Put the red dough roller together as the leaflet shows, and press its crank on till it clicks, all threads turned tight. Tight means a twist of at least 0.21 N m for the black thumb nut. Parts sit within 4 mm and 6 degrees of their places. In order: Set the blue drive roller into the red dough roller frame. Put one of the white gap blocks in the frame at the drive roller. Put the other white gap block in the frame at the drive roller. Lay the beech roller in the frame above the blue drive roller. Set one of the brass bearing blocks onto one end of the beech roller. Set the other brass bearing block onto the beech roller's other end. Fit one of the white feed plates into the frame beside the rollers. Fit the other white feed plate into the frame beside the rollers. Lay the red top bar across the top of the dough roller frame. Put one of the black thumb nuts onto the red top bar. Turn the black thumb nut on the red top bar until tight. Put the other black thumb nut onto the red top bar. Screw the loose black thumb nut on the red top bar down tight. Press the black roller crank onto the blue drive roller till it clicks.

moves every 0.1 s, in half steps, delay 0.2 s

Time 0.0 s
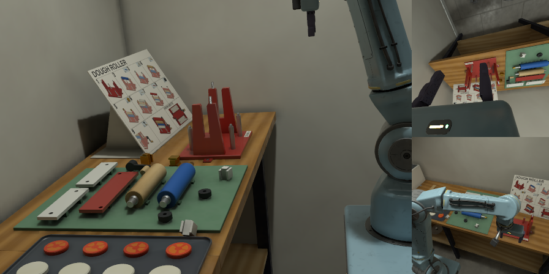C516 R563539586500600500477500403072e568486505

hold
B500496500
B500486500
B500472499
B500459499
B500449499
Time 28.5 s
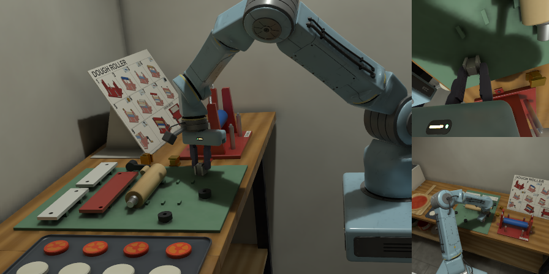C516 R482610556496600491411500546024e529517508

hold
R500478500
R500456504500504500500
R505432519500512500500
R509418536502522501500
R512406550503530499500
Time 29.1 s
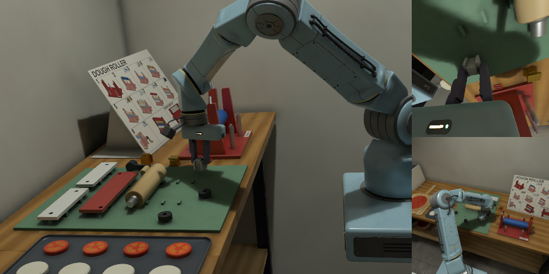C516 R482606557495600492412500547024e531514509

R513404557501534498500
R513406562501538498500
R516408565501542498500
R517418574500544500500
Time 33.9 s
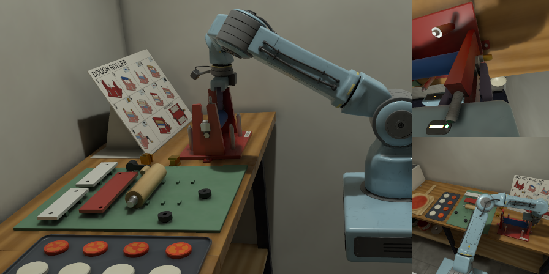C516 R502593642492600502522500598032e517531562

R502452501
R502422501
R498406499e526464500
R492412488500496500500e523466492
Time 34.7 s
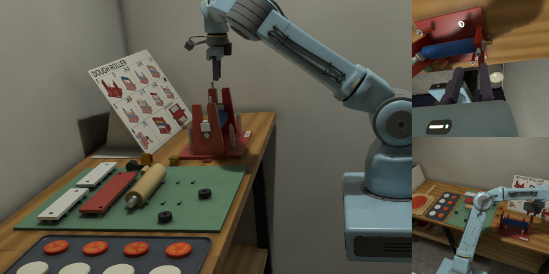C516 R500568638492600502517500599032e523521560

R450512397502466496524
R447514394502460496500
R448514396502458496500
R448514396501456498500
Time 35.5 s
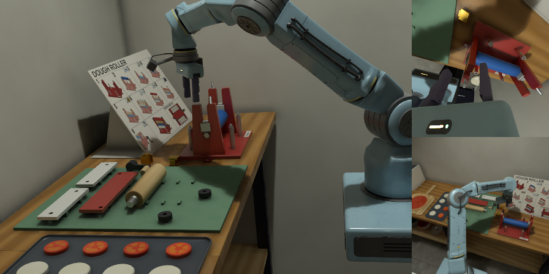C516 R478574594495600501459497591056e525515528

R447534398501452498500
R449536399502454496500
R449538399502454496500
R451540400501456498500
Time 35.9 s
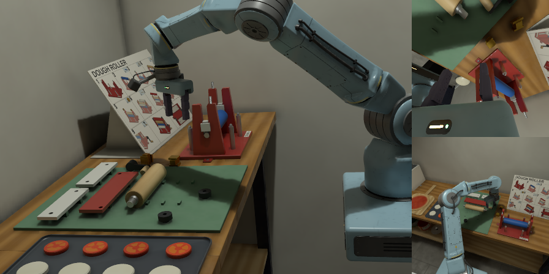C516 R465581568497600501426497567056e526518514

R453540400499458497500
R451540400499462497500e485534463
R451538404500466500500e484538465
R455536410500470500500e484538472
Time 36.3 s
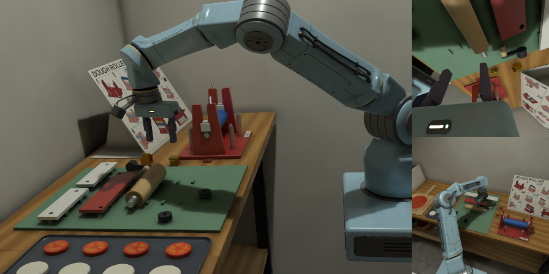C516 R455589549499600501410499543056e524521508

R462532424498476499500
R475532451498486499500
R488530476500492500500
R497518492
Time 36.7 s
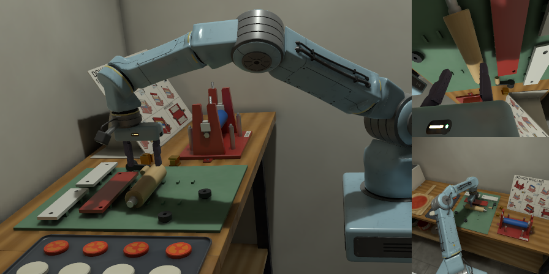C516 R446597530500600500403500523056e521530502

hold
hold
hold
hold
hold
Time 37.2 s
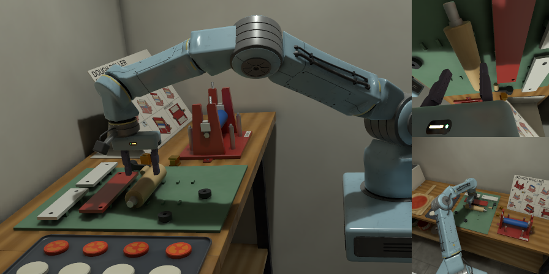C516 R445600529500600501402500521056e519532500

R504512517
R507526531
R506538528
R504544517
R503544508
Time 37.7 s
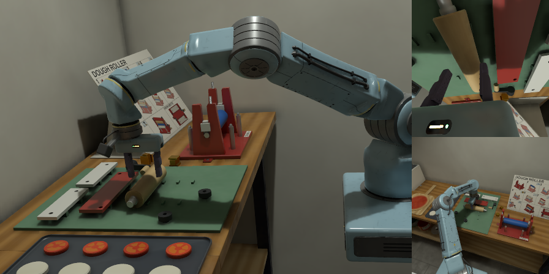C516 R446605533500600500402500521056e518533502

R505538504
R504522500
hold
hold
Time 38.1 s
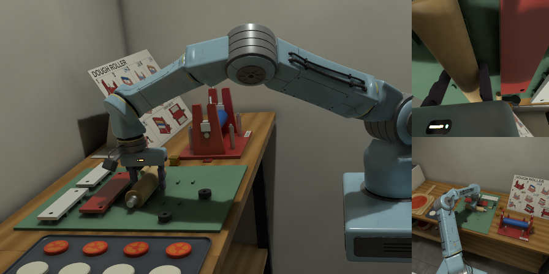C516 R447612534500600500402500521056e517536502

R498498499500500500479
hold
R500500500
hold
hold
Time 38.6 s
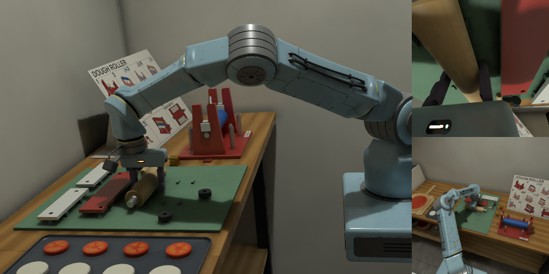C516 R447612534500600500402500521045e517536501

hold
hold
hold
R499480502
R501458507
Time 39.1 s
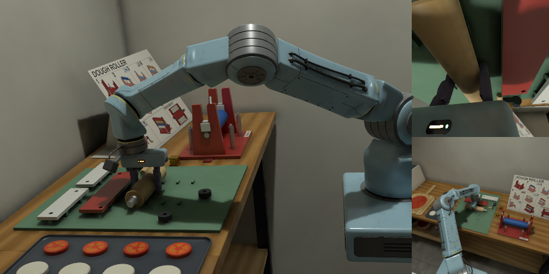C516 R447612534500600500402500521043e517536501

R515436528
R525424549
R533420566e522450531
R537420572
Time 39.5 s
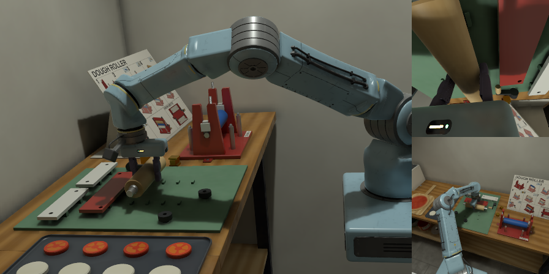C516 R448605537499600501402499521043e519531503

R541420578
R541420580
R541422578
R543426580
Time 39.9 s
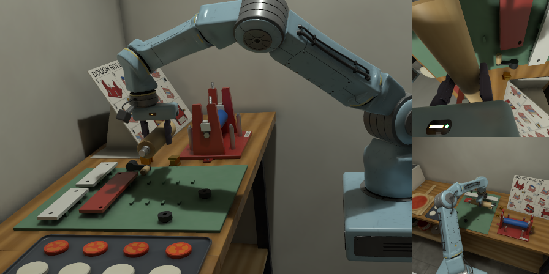C516 R457585555499600500402499521043e526517514

R545436586
R545448590
R549462596
R552478599e510488550
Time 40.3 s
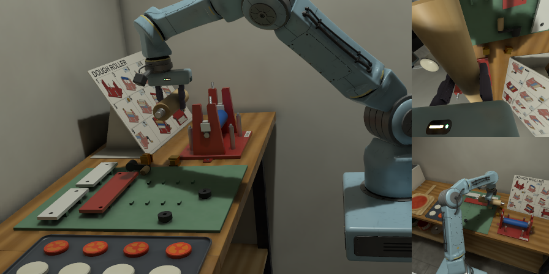C516 R467570573499600500402499521043e532509525

R554494600e503496551
R552504599e501500555
R553508602e499502560
R549512596e498504558
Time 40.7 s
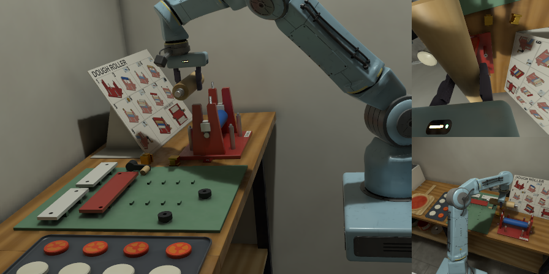C516 R477567592500600500402500521043e533507534

R540524577e494508547
R529534555
R515538528
R506536507
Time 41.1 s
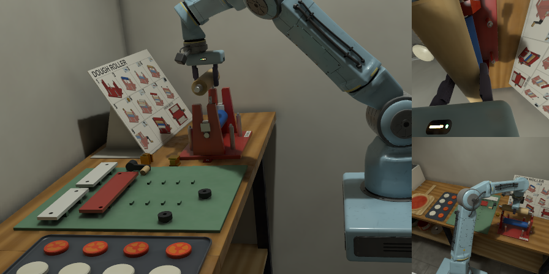C516 R489572614500600500402500521043e532509547

R501522498
hold
hold
hold
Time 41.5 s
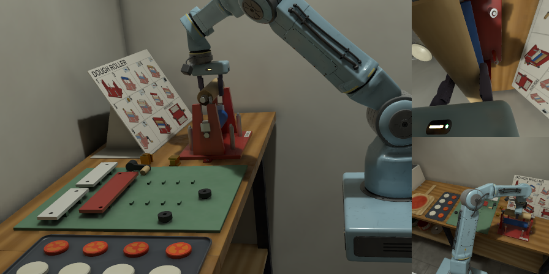C516 R490578616500600501402500521043e531510548

R500502500
R500506500
R500508500
R500508500
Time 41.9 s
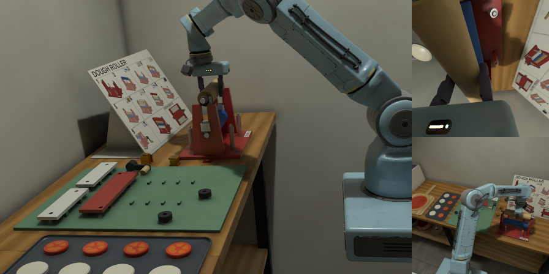C516 R490579616500600501402500521043e531510548

R500508500
R502508501
R502508501
R500508500
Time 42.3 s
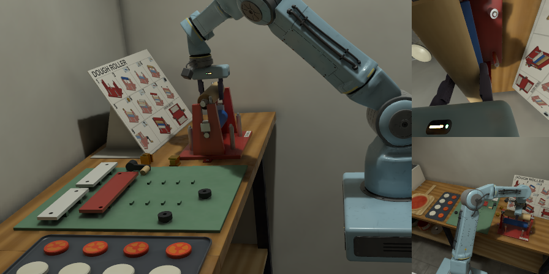C516 R490581617500600501402500521043e530511548

hold
hold
hold
R501518498
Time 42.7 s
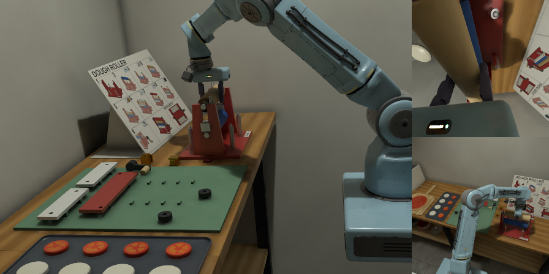C516 R490582617500600501402500521043e529512548

R501536498
R500538500
R502528501
R502514501
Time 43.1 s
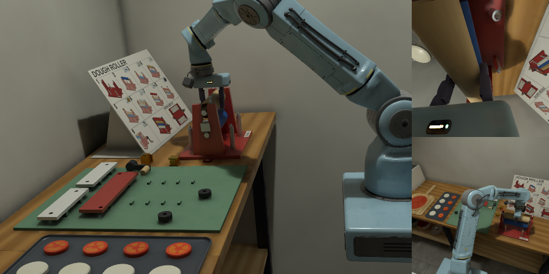C516 R490588616500600500402500521043e528513548

R500506500500500500510
R498502499500500500507
hold
hold
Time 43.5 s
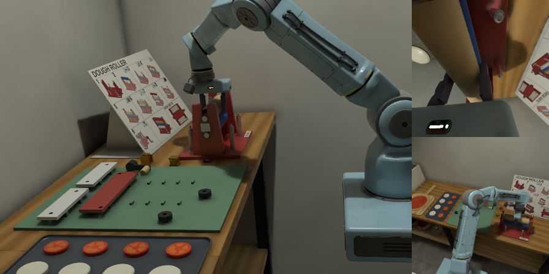C516 R490591617500600501402499521051e527514549

hold
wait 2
R497480501
R496458500
R495442496503500499500
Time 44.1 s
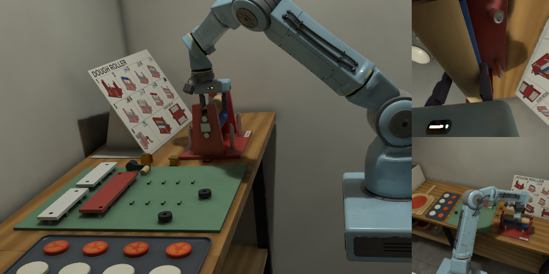C516 R489591617500600501402500521051e527514549

R488438486506502496500
R473450467510504496500e499496456
R459466446515504495500
R446478428520504493500
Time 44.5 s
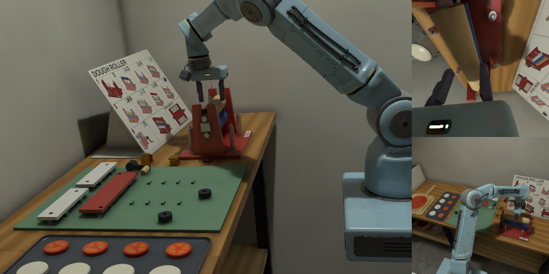C516 R488579615501600503402500522051e530511547

R438486420525504491485
R435500417527506492500
R437516418529506493500
R443538424529506493500
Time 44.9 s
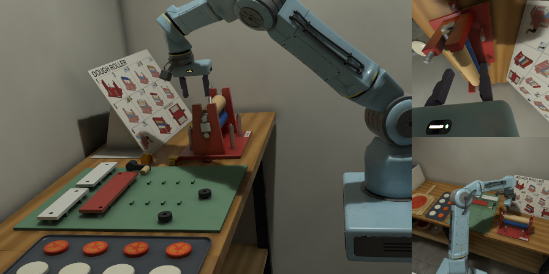C516 R477574601506598518403502526050e526514531

R448560433526504494500
R460578451524504495500
R471584464519504495500e466578445
R484584481512502496500
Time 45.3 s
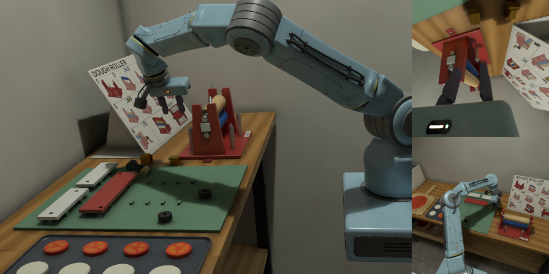C516 R464581584513592538405501530036e519526513

R495574496507502499500
R502558505
R500544504
R501522503
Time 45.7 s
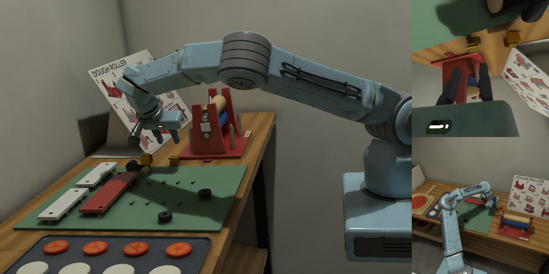C516 R460601579516587547405500533036e513541504

hold
R500500500
hold
R500502500
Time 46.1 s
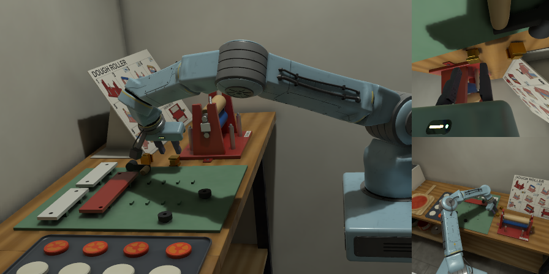C516 R460605580516587547405500532036e512543504

R502510505501500498500
R505522513
R506530518
R508532518
R507528514
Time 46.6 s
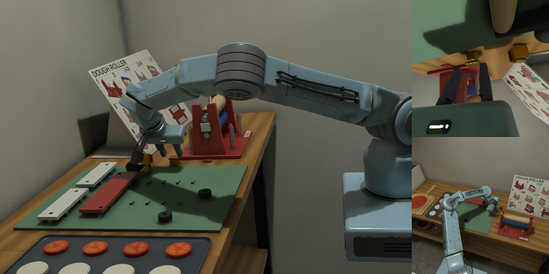C516 R461609582517586547405501533036e510545506

R509522510
R504512506
R501504503
hold
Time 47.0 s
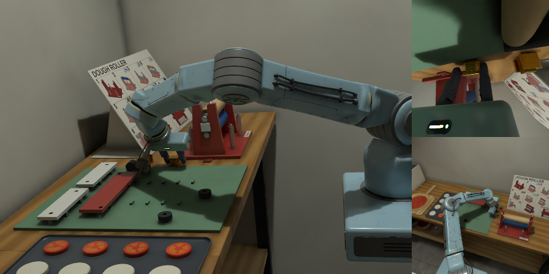C516 R462614585517586547405501533036e509547506

R500500500500500500481
hold
hold
hold
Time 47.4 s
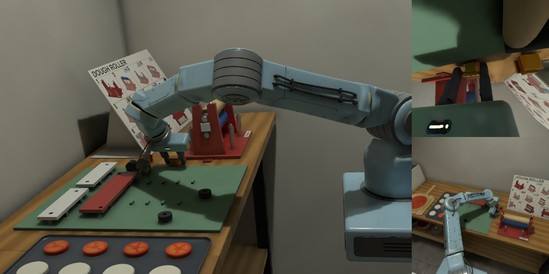C516 R462614585517586547405501533030e509547506

hold
hold
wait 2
R500478500
R500454500
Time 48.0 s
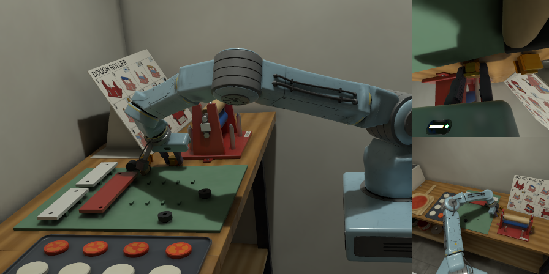C516 R462614585517586547405501533025e509547506

R501422498
R503402497497500501500
R520404489482500508500
R538422477463502515500e554402527
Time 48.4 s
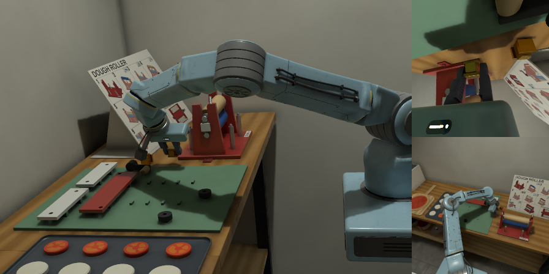C516 R462605585517586547405501532025e512541507

R556438465445502523500e569392537
R568454457435502527500e582388553
R578462452425502530500e593390573
R585468446418502531500
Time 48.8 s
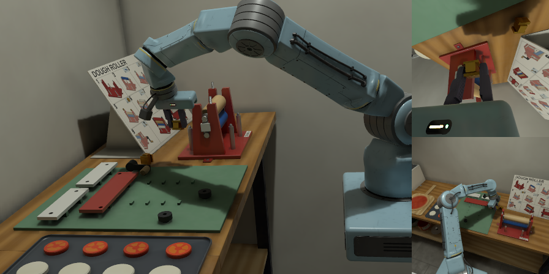C516 R472586578504598518406498533025e528515515

R586484445415502532500
R586502445413502531500
R576524451419502529500
R559552462428500527500
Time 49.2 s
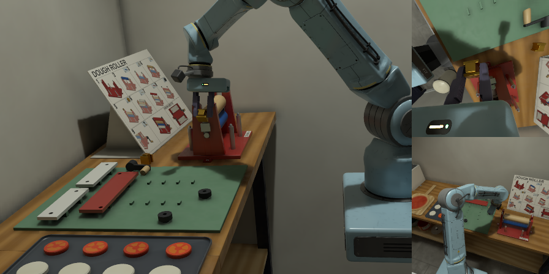C516 R488581568484593466407497536025e544500530

R539570475444500520500e442544582
R517576490462502513500e433556568
R506576496480500507500e438558550
R503576499
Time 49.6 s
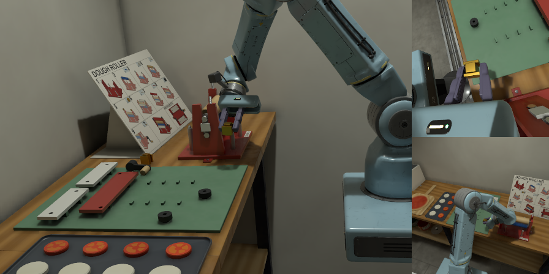C516 R501592559467555423407498538025e538505552

R500570500
R500556500
R502536501
R502516501
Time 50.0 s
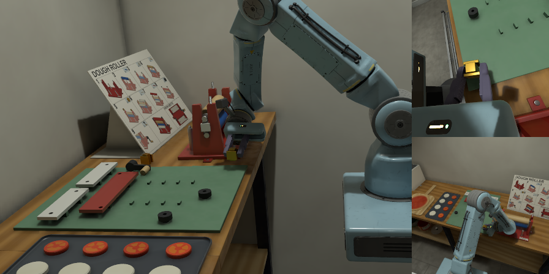C516 R501607559467550420407498538025e530513557

R500504500
hold
hold
R500504500500500500510
